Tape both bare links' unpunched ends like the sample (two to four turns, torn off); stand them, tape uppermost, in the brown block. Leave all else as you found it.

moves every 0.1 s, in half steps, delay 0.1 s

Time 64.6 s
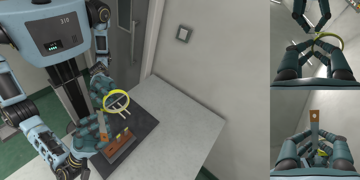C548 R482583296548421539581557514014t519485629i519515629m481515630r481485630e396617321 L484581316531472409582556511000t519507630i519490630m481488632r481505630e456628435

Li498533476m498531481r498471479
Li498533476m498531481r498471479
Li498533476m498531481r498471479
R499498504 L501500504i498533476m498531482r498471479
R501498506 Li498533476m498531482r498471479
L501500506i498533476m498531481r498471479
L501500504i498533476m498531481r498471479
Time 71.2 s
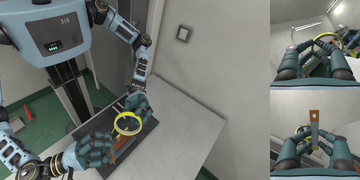C548 R489603287594483531529588461014t519485630i519514629m481515630r481485630e373615312 L506586304494462408425562479001t518507630i519490630m481488632r481505630e516595430

R527504488498530500500 L429482515478490408500i498533476m497531481r498471479
R525498488502530500500 L427498513478490408500i498533476m497531481r498471479e504488489
R523496491506530497500 L427512511478492408500i498533476m497531481r498471479
R523490493510528497500 L430526508478492408500i498533476m497531481r498471479
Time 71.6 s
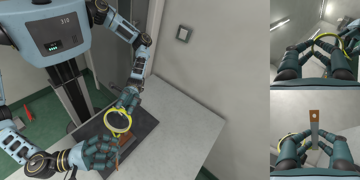C548 R494604284598484514521588457014t519485630i519514629m481515630r481485630e374617315 L494584306478458412470589465001t518507630i519490630m481488632r481505630e517594429

R521488495514528496500 L436538507480494408500i498533476m497531481r498471479
R518484497519526493500 L446550504482494408500i498533476m497531481r498471479
R512482500523524493500 L458560502484494407500i498533476m497531481r498471479
R511480504527520490500 L472568500484494407500i498533476m497531481r498471479
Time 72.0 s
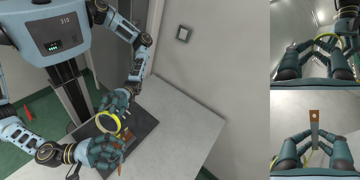C548 R498602282598481497517591462014t519485630i519514629m481515630r481485630e375619319 L483591306460466415523586454001t518507630i519490630m481488632r481505630e517593427

R507480505529516490500 L488572500482496408500i498533476m497531481r498471479
R503482508529512490500 L504574497482496408500i498533476m497531481r498471479
R499482510529508492500 L519572495482498408500i498533476m497531481r498471479
R496482513529506492500 L533570493480498408500t502481489i498533476m497531481r498471479e507474479
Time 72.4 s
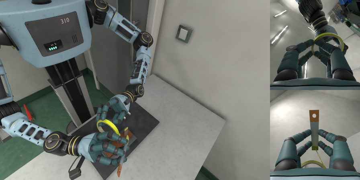C548 R499599282596477484519595476014t519485630i519514629m481515630r481485630e376621322 L481604306448483417565555448001t518507630i519490630m481488632r481505630e518590424

R494484515529502492500 L545562493478498408500i498533476m497531481r498471479e507474479
R490488518527498494500 L557552491477498410500i498533476m497531481r498471479e505478481
R489490520525494494500 L565540488475498411500i498533476m497531481r498471479e504482483
R487494522522492497500 L571530487473498411500i498533476m497531481r498471479e503482481
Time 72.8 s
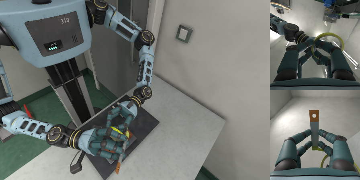C548 R498597285595476479523597493014t519485630i519514629m481515630r481485630e373620321 L489616304444501417583505444001t519507630i519490630m481488632r481505630e519587421

R487498520520490497500 L575516485471500411500i498533476m497531481r498471479
R487504522516490500500 L576504483469502414500i498533476m497531481r498471479
R487508522512490502500 L574490479465504414500i498533476m497531481r498471479
R487510522509490503500 L567478478463506415500i498533476m497531481r498471479
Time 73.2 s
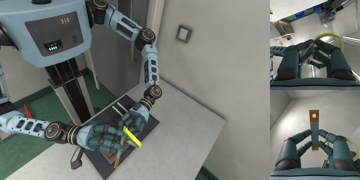C548 R496597288596477481524597506014t519485630i519514629m481515630r481485630e370619320 L503619301448515416571452448001t519507630i519490630m481488632r481505630e519584418

R487514520507490503500 L560466479461506413500i498533476m497531481r498471479
R489516520505490503500 L552454480459508413500i498533476m497531481r498471479
R491518520503492504500 L540448484459510413500i498533476m497531481r498471479
R495520519501494504500 L528440488459512413500i498533476m497531481r498471479
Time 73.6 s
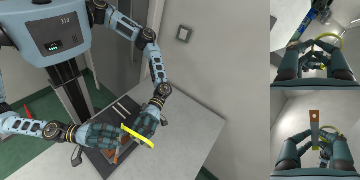C548 R494600292597480486521597511014t519485630i519514629m481515630r481485630e367618319 L513613297453520414531413463001t519507630i519490630m481488632r481505630e519581416

R496522517501496506500 L517436491459514413500i498533476m497531481r498471479e508476499
R500522514503498506500 L505436495458516411500i498533476m497531481r498471479e510476501
R500522512503500506500 L498434498458516411500i498533476m497531481r498471479e510478511
R501520510503502508500 L488434502457516413500i498533476m497531481r498471479e510482515
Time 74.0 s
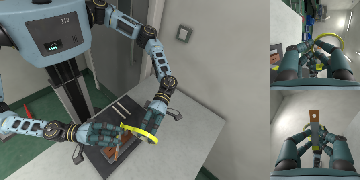C548 R494604294598483488518598513014t519485630i519514629m481515630r481485630e366618319 L516603295457522413478403486001t519507630i519490630m481488632r481505630e521577417

R503520510501506508500t500516493r500530482 L482428505457514415500i498533476m497531481r498471479
R503522506499508508500 L479424509457510415500i498533476m497531481r498471479
R501526504493514509500 L483410511457504426500i498533476m497531481r498471479
R496528503488522512500 L496390511457498444500i498533476m497531481r498471479
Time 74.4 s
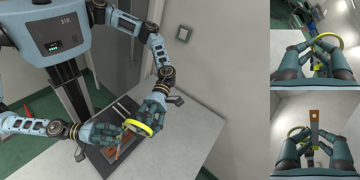C548 R495608295598488484514598513014t519485630i519514629m481515630r481485630e366618318 L514590296462521410432427512001t519507630i519490630m481488632r481505630e523573422

R494526503484524513500 L507388509462496465500i498533476m497532481r498471479
R494518501485518510500 L513406508473496484500i498533476m497532481r498471479
R494512501491510507500 L511438504485498494500i498533476m497532481r498471479
L507470503i498533476m497531481r498471479
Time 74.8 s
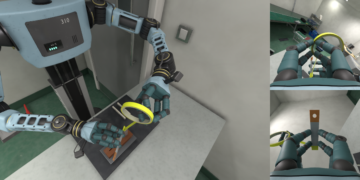C548 R494612295596493473509600503014t519484630i519514629m481514630r481485630e365619319 L516573297467510406418447523001t519507630i519490630m481488632r481505630e524571425

Li498533476m498531481r498471479
L498496502498500500500i498533476m498531481r498471479
L496498503i498533476m498531481r498471479
Li498533476m498531481r498471479
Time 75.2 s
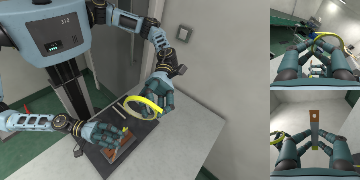C548 R494613295596493472508600502014t519484630i519514629m481514630r481485630e365618319 L516570297467508406418448524001t519507630i519490630m481488632r481505630e524572425

Li498533476m498531481r498471479
Li498533476m498531481r498471479
Li498533476m498531481r498471479
R498500500 L496500501i498533476m498531481r498471479
Li498533476m498531481r498471479
Li498533476m498531481r498471479
